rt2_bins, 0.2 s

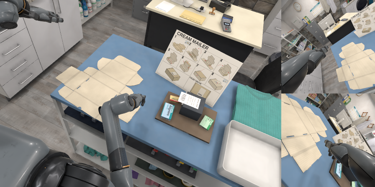R 547 -215 962, 5 -25 -97, 100 3 4, 0, tips 67 95 80, 27 81 105, 6 85 111, -16 79 106. L 556 199 1264, 0 0 -100, -100 0 0, 27, tips 58 -103 74, 33 -140 100, 6 -153 101, -22 -144 97. Base. Camera 15 -315 1767, 62 10 -78, 31 -94 12

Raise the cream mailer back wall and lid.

0 134 155 131 117 121 139 255 128 128 128 128 128 128 128 128 128 128 128 128 128 128 128 128 128 128 183 128 128 128 128 128 128 128 128 128 128 128 128 128 128 128
